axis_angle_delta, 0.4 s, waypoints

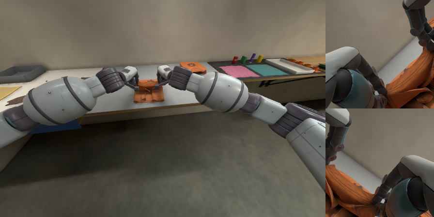R 882 -92 889, 53 6 -84, 83 15 53, 0, tips 22 55 150, 31 69 154, 6 66 152. L 892 76 889, 53 -4 -85, -81 29 -52, 0, tips 22 -53 152, 31 -70 155, 5 -64 153. Base. Head -8 42. Camera 263 -12 1226, 74 -11 -67, -14 -99 0

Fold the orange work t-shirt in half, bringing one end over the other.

right position: -0.2 0.0 0.3; thumb: 0.2 1.6 -0.7; index: -0.2 -1.7 -0.7; middle: 0.1 -0.3 -0.2
left position: -0.2 0.0 0.2; thumb: 0.2 -2.0 -0.8; index: -0.2 1.7 -0.7; middle: 0.1 0.4 -0.2
base: 0.0 0.0 0.0
head: -0.1 0.0
